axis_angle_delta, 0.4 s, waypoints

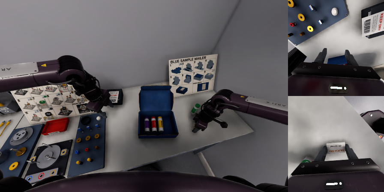R 396 -341 14, 0 0 -100, -85 53 0, 59. L 424 202 163, 0 -17 -99, 95 -32 5, 60. Base. Head 0 49. Camera 133 -1 624, 66 0 -75, 0 -100 0

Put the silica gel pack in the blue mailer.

right position: 0.0 1.0 5.0; rotation: 0.48 0.41 -0.78 0.6; gripper: 5.6
left position: 0.0 0.0 0.0
base: 0.0 0.0 0.0
head: -0.1 -0.1
